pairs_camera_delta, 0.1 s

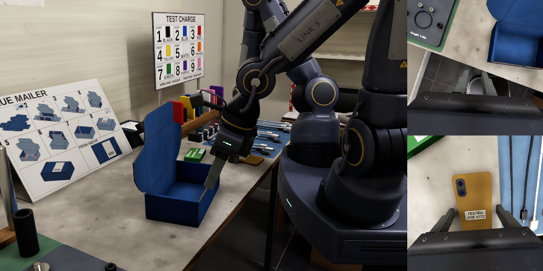R 138 72 1194, -1 95 32, 55 -27 79, 91. L 18 88 686, -34 86 37, 22 -32 92, 28. Base. Camera 469, 1 -95 -33

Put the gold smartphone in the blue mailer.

R: position x=-1 y=+0 z=+0 rotation rx=+0.0 ry=+0.0 rz=-0.1 grip=-40 | base forward=+0 left=+0 turn_left=+0.0
